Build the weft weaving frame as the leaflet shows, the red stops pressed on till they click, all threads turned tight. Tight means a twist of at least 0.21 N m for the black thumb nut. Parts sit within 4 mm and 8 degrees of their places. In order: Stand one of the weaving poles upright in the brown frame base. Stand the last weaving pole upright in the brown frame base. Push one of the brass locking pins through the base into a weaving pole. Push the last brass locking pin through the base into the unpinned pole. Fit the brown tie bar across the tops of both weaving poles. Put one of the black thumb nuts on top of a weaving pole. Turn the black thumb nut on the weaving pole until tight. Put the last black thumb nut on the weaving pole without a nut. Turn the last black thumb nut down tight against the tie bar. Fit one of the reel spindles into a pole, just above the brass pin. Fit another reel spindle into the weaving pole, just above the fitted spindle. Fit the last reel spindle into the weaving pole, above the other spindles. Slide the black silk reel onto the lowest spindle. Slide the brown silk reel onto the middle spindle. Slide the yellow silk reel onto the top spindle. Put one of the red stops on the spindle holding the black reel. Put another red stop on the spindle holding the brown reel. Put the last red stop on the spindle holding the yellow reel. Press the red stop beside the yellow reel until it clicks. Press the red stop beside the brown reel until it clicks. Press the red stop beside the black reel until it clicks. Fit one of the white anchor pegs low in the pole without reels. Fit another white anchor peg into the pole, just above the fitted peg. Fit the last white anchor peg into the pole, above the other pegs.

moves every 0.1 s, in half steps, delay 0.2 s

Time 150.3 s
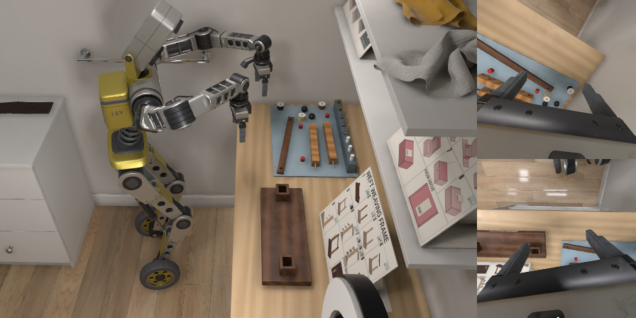C543 R500789599500600500477500597110e454726544 L524803691500600500476500597110e461761725

hold
L498494500
L492484497500500502500
L485464495499500506500
L479444492499500508500
L471424489498500510500e492446488
L464410488500500512500e487426481
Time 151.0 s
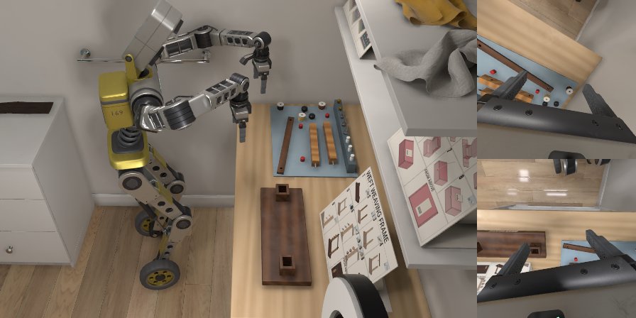C543 R500789599500600500477500597110e454726544 L521795690496600499476500597110e461757724

L462404487500500512500e482422477
L464404486498502512500e479424468
L475410492498502510500e483438456
L490424500501504506500e487450445
L511452506504504499500e490462443
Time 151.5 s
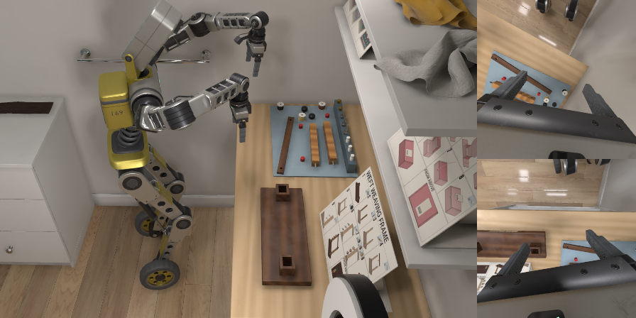C543 R500789599500600500477500597110e454726544 L512772687487599498477499597110e458740719

L532484514504502490500e499486459
L546516516502500486500
L548544516501498484500
L541546511499496484500
L525534508500496490500
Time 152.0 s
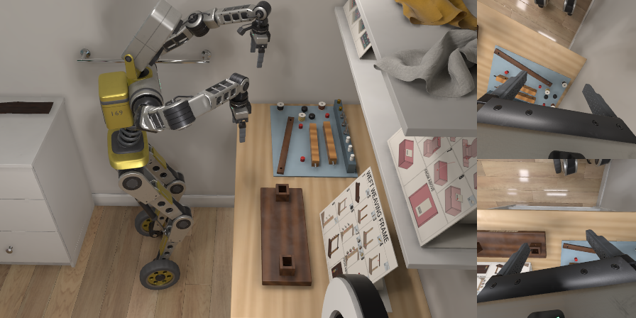C543 R500789599500600500477500597110e454726544 L519766690493600501479498598110e457734708

L514518502499498494500
hold
L502502500
hold
hold
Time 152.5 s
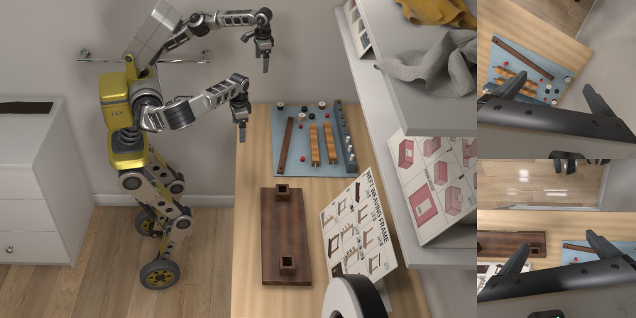C543 R500789599500600500477500597110e454726544 L524773691500600500477500597110e457736712

B500500498
B500500490
B500500480
B501500469
R498500498 B501500459
L500500498 B501500450
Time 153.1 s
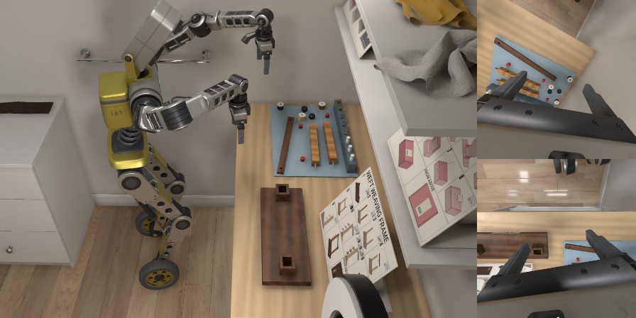C543 R499789596500600500480500598110e451726542 L525773687500600500480500598110e459736710

B501500442
R500500498 B501500436
L500500498 B501500431
B501500426
R498500500 B501500423
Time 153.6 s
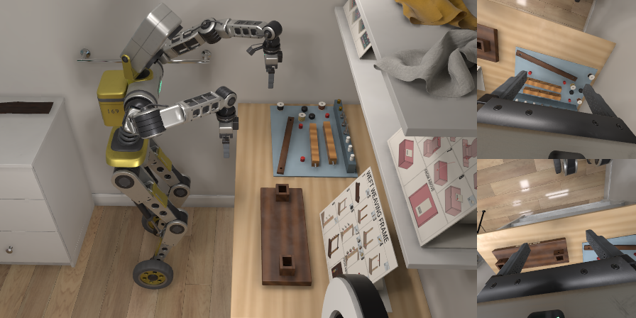C543 R486789573500600500502500600110e424727530 L532773656500600500502500600110e475736691

B502500422
B502500423
L500500500 B501500425
B501500429
B501500434
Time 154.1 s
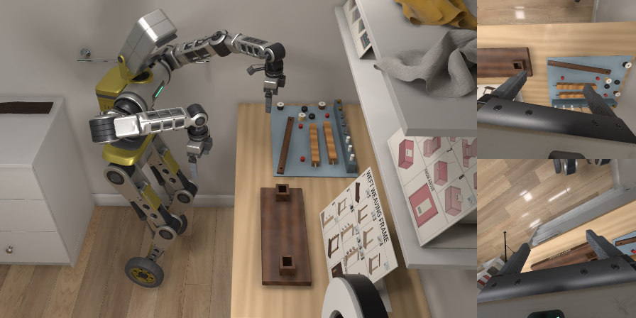C543 R464789551500600500529500596110e396727526 L531773618500600500529500596110e484736670

B501500439
R502500500 B501500446
B501500455
B501500465
L502500502 B501500475
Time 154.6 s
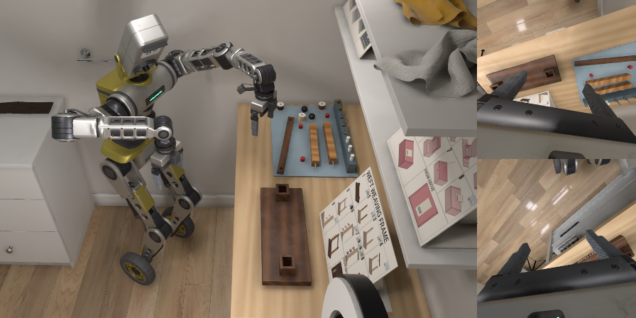C543 R438789535500600500553500585110e364727530 L520773583500600500553500585110e488736644

R502500500 B500500485
L504500503 B501500493
R502500502 L502500502 B510500491
B524499481
R503502496 L503504494 B538498468
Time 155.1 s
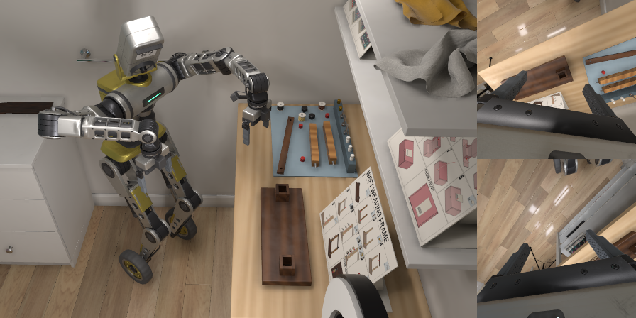C543 R431789532500600500559500581110e359726531 L516772574500600500559500581110e490736637

B548498458
L499502496 B555498452
B558498450
B557498451
B551498456
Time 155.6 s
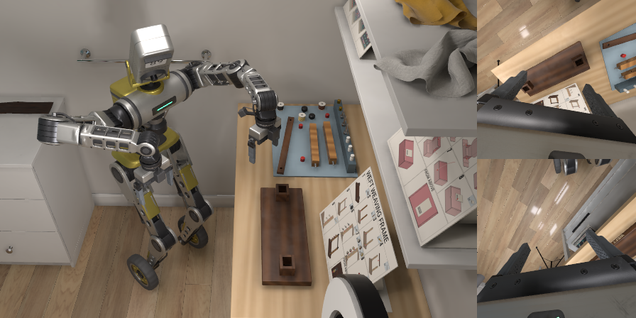C543 R433789513500600500570500572110e362726521 L524772542500600500570500572110e508736605

B541498464
B528499475
L499496504 B514499487
L501496506
hold
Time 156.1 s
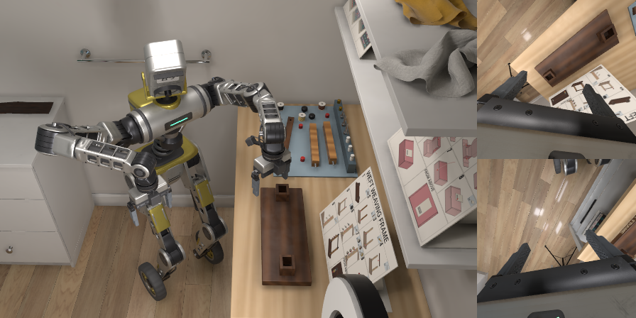C543 R432789493500600500579500561110e363727513 L526773510500600500579500561110e518736579

hold
hold
L500502498
hold
hold
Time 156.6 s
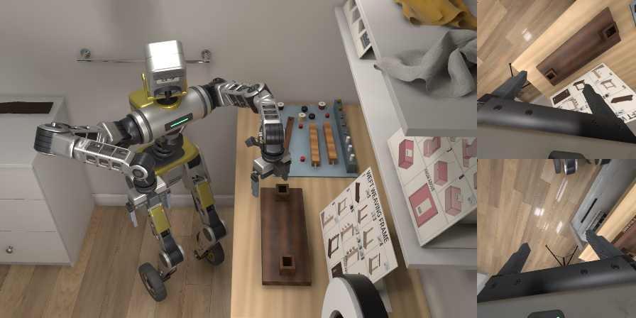C543 R432789494500600500579500561110e363726513 L526772510500600500579500561110e518736580

L505502509500496500460
L509506518500490500460
L518512536500482500460
L525520553500474502472
L531524566500468502500
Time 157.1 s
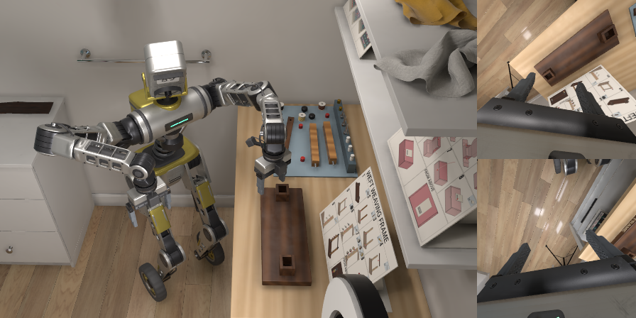C543 R432789494500600500579500561110e363726513 L528774514500600500574500567070e524735585

L534526573500464502500
L536526575500462502500
L535528577500462502500
L535528577502462502500e537498578
L535528577502464502500
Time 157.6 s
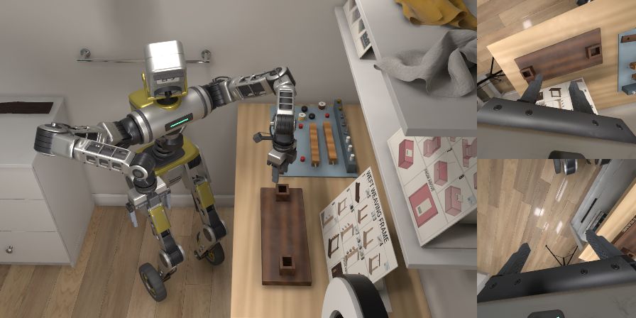C543 R432789494500600500579500561110e363727513 L537781534499600499547502588052e540734607

L536528575500464500500
L538528576502462500500
L537528578502462502500
L537532578502462500500
L539532578502462500500e511520575
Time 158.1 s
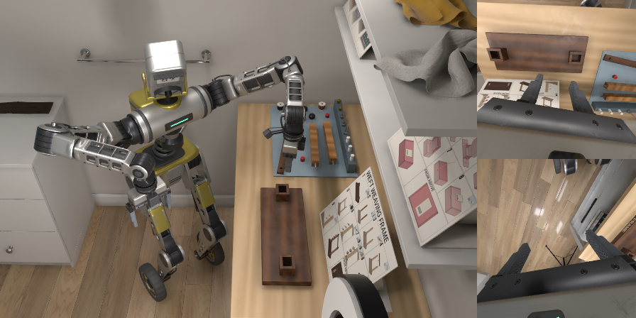C543 R432789494500600500579500561110e363726513 L547789556498600499513502599052e547737629

L539532580502464500500
L541534580502464500500
L541536580504462501500
L541534580504462501500e502552569
L539534580502462498500
